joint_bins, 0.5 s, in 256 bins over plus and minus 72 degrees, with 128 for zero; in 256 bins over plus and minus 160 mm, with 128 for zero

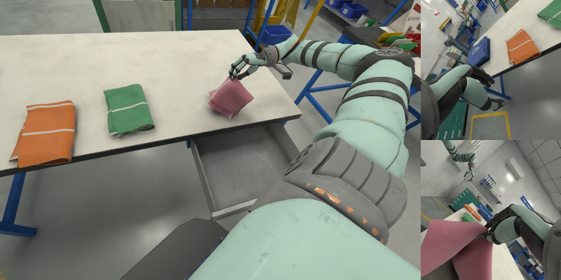R joints 14 97 -30 71 -25 95 39, 425 -487 945, 27 55 -79, 33 72 61, 3, tips 12 29 105, 18 45 105, 2 45 107. L joints 51 74 -18 139 104 -118 105, 430 238 1003, 0 0 -100, -100 0 0, 40, tips 13 -13 104, 18 -65 105, 3 -66 105. Torso joints 199. Base. Head -43 49. Camera 140 -54 1307, 34 -45 -83, -67 -73 12

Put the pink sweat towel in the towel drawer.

125 130 128 130 130 128 127 0 128 129 128 128 127 128 128 128 128 128 128 128 128 128 128 128 126 128 128 128 128 128 128 128 128 128 128 128 128 128 128 128
